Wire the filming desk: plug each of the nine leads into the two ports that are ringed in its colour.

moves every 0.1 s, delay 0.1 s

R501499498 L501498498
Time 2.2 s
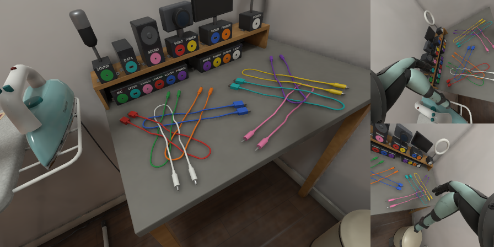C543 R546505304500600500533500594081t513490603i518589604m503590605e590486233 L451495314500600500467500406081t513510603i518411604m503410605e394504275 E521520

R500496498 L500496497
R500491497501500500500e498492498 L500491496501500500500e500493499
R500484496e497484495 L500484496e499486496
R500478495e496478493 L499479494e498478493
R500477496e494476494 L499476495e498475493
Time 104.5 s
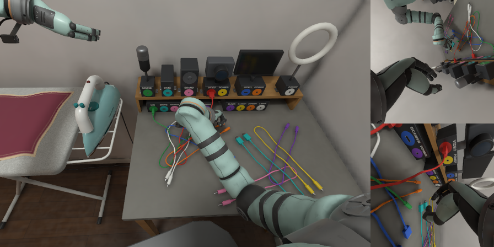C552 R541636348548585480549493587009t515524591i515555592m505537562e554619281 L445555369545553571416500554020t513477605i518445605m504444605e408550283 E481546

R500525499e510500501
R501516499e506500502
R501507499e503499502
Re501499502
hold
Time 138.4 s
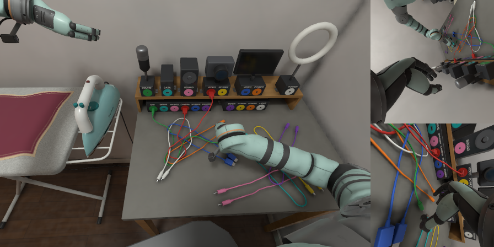C552 R547639345542590513469500595049t514498602i512584604m506536562e604599288 L445555369545553571416500554020t513477605i518445605m504444605e408550283 E481546

Rt501488503
Rt499494500i501503500
hold
hold
R501498500502500498500t499503501i500497501
R502498500504498496500t500508501i500491501
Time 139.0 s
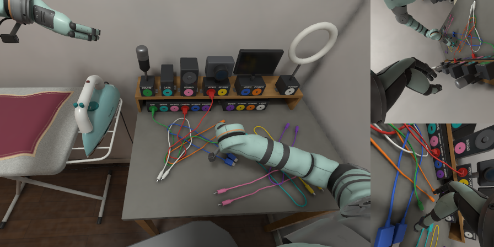C552 R547639345542590514469500595060t513490603i513588604m506536562e604599288 L445555369545553571416500554020t513477605i518445605m504444605e408550283 E481546

R503499501506497494500t500511501i500488501
R503499501507496492500t500512500i500490500e501496504
R503499501507496493500t500511500i500494499
R502499501505497495500t500511500i500493499
R501499500502499497500t500513500i500490500
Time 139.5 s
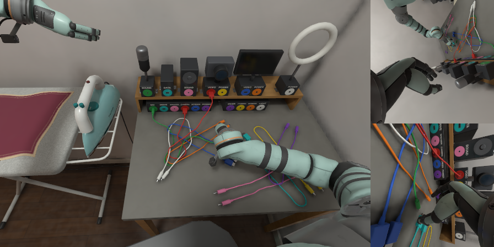C552 R549639347551582527463493593035t513507605i513572606m506536562e605598289 L445555369545553571416500554020t513477605i518445605m504444605e408550283 E481546

Rt500511500i500489500
Rt500510500i500488500
Rt500508500i500494500
Rt500502500i500495500
hold
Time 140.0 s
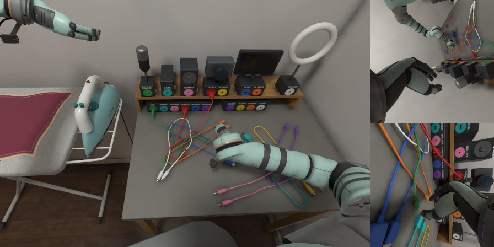C552 R549639347552581527463493593014t513521605i513558606m506536562e605598289 L445555369545553571416500554020t513477605i518445605m504444605e408550283 E481546

Rt500504499i501493499m500500499
Rt500502500i500499500m500501500
hold
hold
hold
R501503499
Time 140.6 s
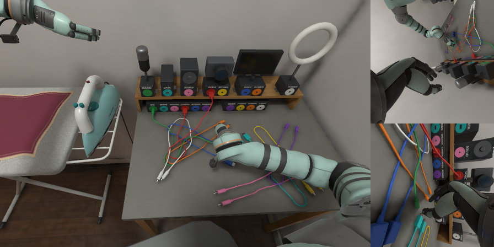C552 R549639347552581527463493593012t513522605i513556606m506537562e605598289 L445555369545553571416500554020t513477605i518445605m504444605e408550283 E481546

R501508499
R500512499
R500514499
R500512499
R499507499
